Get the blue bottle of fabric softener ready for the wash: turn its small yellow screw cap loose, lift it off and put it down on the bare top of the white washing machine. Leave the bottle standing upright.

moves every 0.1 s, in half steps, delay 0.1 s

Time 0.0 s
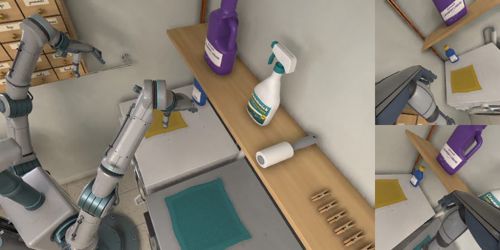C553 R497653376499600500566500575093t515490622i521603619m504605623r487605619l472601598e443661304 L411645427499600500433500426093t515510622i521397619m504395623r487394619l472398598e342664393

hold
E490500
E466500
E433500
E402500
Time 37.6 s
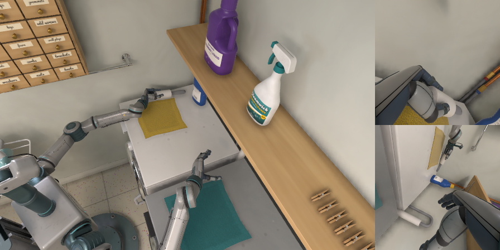C553 R537717357585538536461500592093t515490622i522604619m504605623r487606619l472602598e477736249 L470747499587521545546500411033t517484622i523442622m504430622r487432620l472438608e362749421

L552508511
L540506506
L527502502
hold
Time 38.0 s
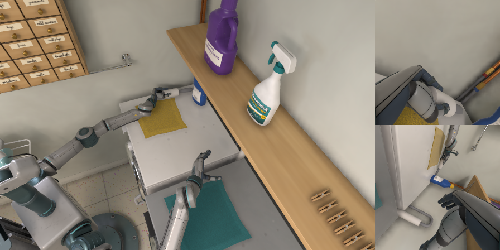C553 R537717357585538536461500592093t515490622i522604619m504605623r487606619l472602598e477736249 L481750503586520546547500412033t517483622i523442622m505430622r487432620l472438608e382746410

L504498498
hold
Lt498460485i497517494r502512496
Lt494482497i500499500m499503501r500506500l502508499
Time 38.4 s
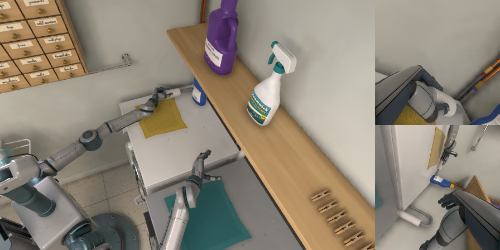C553 R537717357585538536461500592093t515490622i522604619m504605623r487606619l472602598e477736249 L483750503586520546547500412032t517483622i522442622m505430622r487432620l472438608e386745406

Lt495478499i502493501m499505501r500510500l504513497
Lt497478499i504493501m499507501r500511499l505513497
Li504493501m499510499r501510499l506513496
Lt494479497i501499500m500512497r501508499l507512496
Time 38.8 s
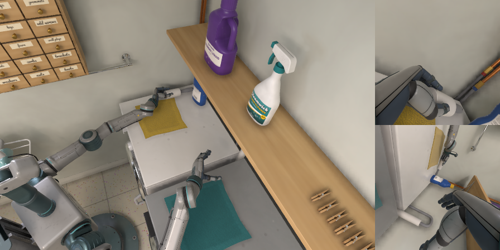C553 R537717357585538536461500592093t515490622i522604619m504605623r487606619l472602598e477736249 L483749503586520546547500412035t518483625i524436623m503430625r485433621l472446607e386745405

Lt492479497i499502500m501511495r501506499
Lt491479498m502508497r501505500
hold
hold
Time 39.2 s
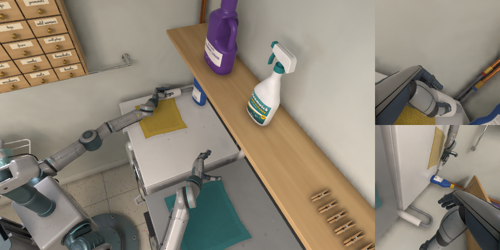C553 R537717357585538536461500592093t515490622i522604619m504605623r487606619l472602598e477736249 L483749503586520546547500412035t519484626i524437623m503432624r485434622l472450606e386745405

L500500500499500502500
hold
hold
hold
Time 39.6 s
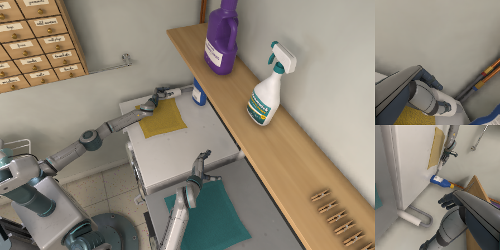C553 R537717357585538536461500592093t515490622i522604619m504605623r487606619l472602598e477736249 L483749503586521546547500412034t520483627i523437623m504431625r485434623l472450606e386745405

L504498495
L509496492499504502500
L513494488500506500500
L515494486500506500500
L515496486500506500500
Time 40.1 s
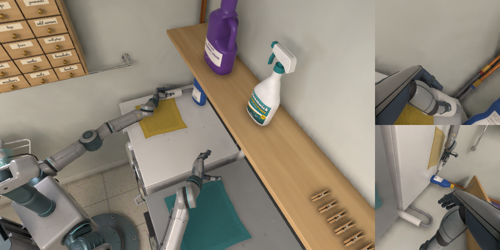C553 R537717357585538536461500592093t515490622i522604619m504605623r487606619l472602598e477736249 L485748501587521544545500411034t519483627i523437623m504431624r485434623l472450606e387745405

L515496483500506500500
L513498482500506500500
L513498482
L514498481500504500500
